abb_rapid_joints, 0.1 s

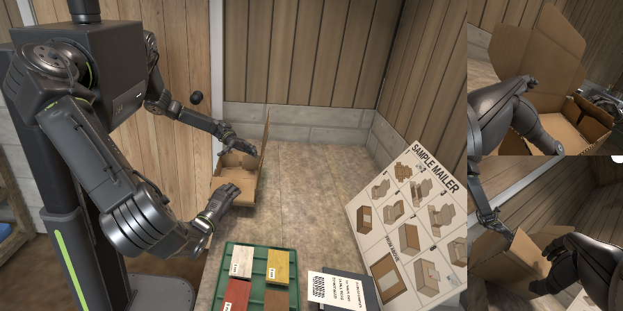R joints 52 30 -124 86 -110 -58 163, 377 26 893, 35 80 -48, 19 45 87, 47, tips 13 9 105, 18 69 105, 3 69 106, -11 70 102, -23 72 92. L joints -14 39 0 78 134 -65 -44, 373 272 908, -7 -95 -31, -97 14 -22, 81, tips 14 32 89, 18 -110 90, 4 -111 91, -10 -111 88, -26 -107 67. Torso joints 845. Base. Camera 465 -686 1440, -9 87 -48, 99 11 2
T_ROB_R: MoveAbsJ [52.1,30.2,-124.3,86.0,-110.3,-58.4,163.0], vmax, fine, tool0;
T_ROB_R: g_MoveTo 47.1;
T_ROB_R: Set_thumb [12.8,9.4,105.0];
T_ROB_R: Set_index [17.5,69.1,105.5];
T_ROB_R: Set_middle [3.4,69.1,105.5];
T_ROB_R: Set_ring [-11.0,69.6,102.3];
T_ROB_R: Set_little [-23.0,71.6,91.6];
T_ROB_L: MoveAbsJ [-14.2,38.6,0.0,78.5,134.2,-65.0,-43.8], vmax, fine, tool0;
T_ROB_L: g_MoveTo 80.6;
T_ROB_L: Set_thumb [13.6,31.6,88.8];
T_ROB_L: Set_index [17.9,-109.7,89.6];
T_ROB_L: Set_middle [3.9,-110.6,90.9];
T_ROB_L: Set_ring [-10.5,-110.9,87.6];
T_ROB_L: Set_little [-26.5,-107.3,66.7];
Set_torso [845.4];
Set_base [0.0,0.0,0.0];

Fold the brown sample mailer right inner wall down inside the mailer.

T_ROB_R: MoveAbsJ [52.2,30.1,-124.2,86.0,-110.2,-58.3,163.0], vmax, fine, tool0;
T_ROB_R: Set_thumb [12.9,9.1,105.0];
T_ROB_R: Set_index [17.4,68.8,105.5];
T_ROB_R: Set_middle [3.4,68.8,105.8];
T_ROB_R: Set_ring [-11.0,69.5,102.3];
T_ROB_L: MoveAbsJ [-13.4,37.9,-0.2,77.0,134.5,-66.0,-44.8], vmax, fine, tool0;
T_ROB_L: Set_thumb [1.6,29.5,88.8];
T_ROB_L: Set_index [17.9,-109.8,89.6];
T_ROB_L: Set_middle [4.4,-110.7,90.3];
T_ROB_L: Set_ring [-10.4,-110.7,87.9];
T_ROB_L: Set_little [-28.1,-108.5,63.9];
